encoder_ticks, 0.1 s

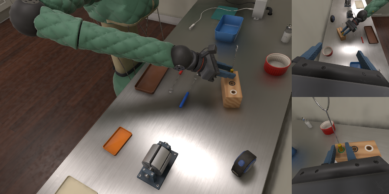R joints -55 120 39 109 -61 4 -20, 853 -312 81, 67 59 -45, 66 -75 0, 30. L joints 72 23 -38 99 -93 82 -27, 812 -33 310, 19 -78 -59, -97 -6 -23, 110. Torso joints 517. Camera 1070 -931 702, -49 42 -76, 76 64 -13
1426,3414,2497,3292,1357,2094,1820,30,2862,2311,1614,3179,984,2982,1741,110,517

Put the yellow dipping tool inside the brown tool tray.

1441,3422,2475,3296,1357,2076,1828,22,2862,2310,1614,3178,985,2982,1741,110,517
